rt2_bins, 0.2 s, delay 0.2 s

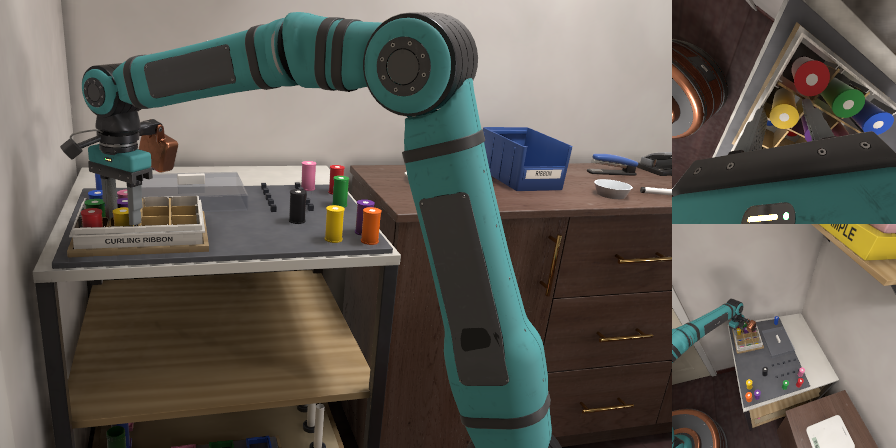R 685 402 76, 0 0 -100, 86 50 0, 50. Camera -419 592 481, 81 -47 -35, -48 -88 6

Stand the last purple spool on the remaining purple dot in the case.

0 124 109 145 128 128 129 139
